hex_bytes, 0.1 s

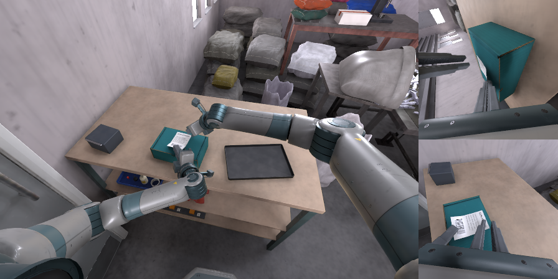R -86 608 597, -45 75 48, 73 0 68, 16. L -147 641 512, -39 31 87, -12 91 -39, 0. Base. Camera 738, 0 75 66, 100 0 0

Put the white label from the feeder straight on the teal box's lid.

8137B1861800800800E03800800800800800800FFF800800800
